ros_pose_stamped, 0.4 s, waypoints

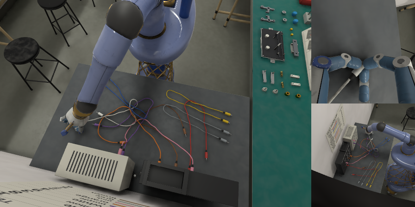R 573 -247 6, 15 -50 -85, -71 -66 26, 7, tips 0 -12 132, 9 4 131, -10 8 133. Base. Camera 727 165 809, -39 -7 -92, -22 98 2
pose: {position: {x: 0.5731, y: -0.2472, z: 0.0058}, orientation: {x: 0.894, y: -0.356, z: 0.171, w: 0.213}}
gripper: {position: 0.0070}
thumb: {thumb_x: 0.0000, thumb_y: -0.0120, thumb_z: 0.1318}
index: {index_x: 0.0086, index_y: 0.0041, index_z: 0.1313}
middle: {middle_x: -0.0102, middle_y: 0.0081, middle_z: 0.1328}
base: {forward: 0.0000, left: 0.0000, turn_left: 0.000}

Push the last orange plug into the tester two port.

pose: {position: {x: 0.5738, y: -0.2466, z: 0.0054}, orientation: {x: 0.894, y: -0.356, z: 0.171, w: 0.213}}
gripper: {position: 0.0096}
thumb: {thumb_x: 0.0000, thumb_y: -0.0141, thumb_z: 0.1318}
index: {index_x: 0.0097, index_y: 0.0051, index_z: 0.1313}
middle: {middle_x: -0.0113, middle_y: 0.0093, middle_z: 0.1329}
base: {forward: -0.0002, left: 0.0000, turn_left: 0.001}
